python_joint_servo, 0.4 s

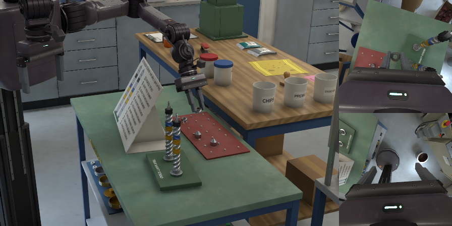R joints -20 142 48 117 -77 49 154, 396 -199 468, 0 0 -100, 0 -100 0, 110. L joints 102 82 -114 103 -47 0 -93, 533 381 226, 46 -20 -86, -40 -92 0, 26. Torso joints 829. Base. Camera 1398 -1026 924, -53 75 -40, 82 58 0
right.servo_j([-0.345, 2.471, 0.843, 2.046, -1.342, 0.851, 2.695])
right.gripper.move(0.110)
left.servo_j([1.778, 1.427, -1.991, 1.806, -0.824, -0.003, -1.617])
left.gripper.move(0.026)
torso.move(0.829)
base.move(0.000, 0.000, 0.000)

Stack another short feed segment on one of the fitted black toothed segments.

right.servo_j([-0.345, 2.472, 0.844, 2.046, -1.342, 0.851, 2.696])
left.servo_j([1.848, 1.428, -1.887, 2.091, -1.037, -0.206, -1.176])
left.gripper.move(0.016)
